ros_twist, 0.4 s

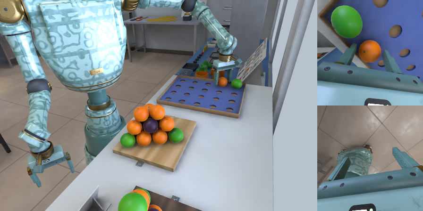R 360 -282 767, 0 0 -100, 0 -100 0, 110. L 305 618 893, -1 0 -100, -20 -98 1, 68. Base. Camera 1024 -159 1385, -75 39 -53, 49 87 -6

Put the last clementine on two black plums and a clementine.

right_twist: {linear: {x: 0.000, y: 0.000, z: 0.000}, angular: {x: 0.00, y: 0.00, z: 0.00}}
right_gripper: {position: 0.110}
left_twist: {linear: {x: 0.002, y: 0.002, z: -0.016}, angular: {x: 0.00, y: 0.00, z: 0.00}}
left_gripper: {position: 0.068}
cmd_vel: {linear: {x: 0.000, y: 0.000}, angular: {z: 0.000}}
